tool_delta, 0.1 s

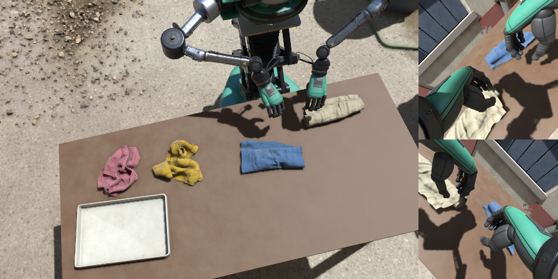R 189 1263 717, 10 99 -9, 51 -13 -85, 24, tips 15 27 125, 21 66 125, 4 66 125, -12 67 121, -28 69 110. L 325 1264 737, -7 99 -12, 13 13 98, 24, tips 15 -27 124, 21 -67 125, 4 -66 126, -13 -67 122, -27 -69 109. Base. Camera 2154, -6 91 42, 100 7 0

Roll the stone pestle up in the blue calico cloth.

R498502502500500500501t500500500i500501500m500500500r500500500l500500500 L500497502500500500500t500500500i500500500r500501500l500500500 B525493479
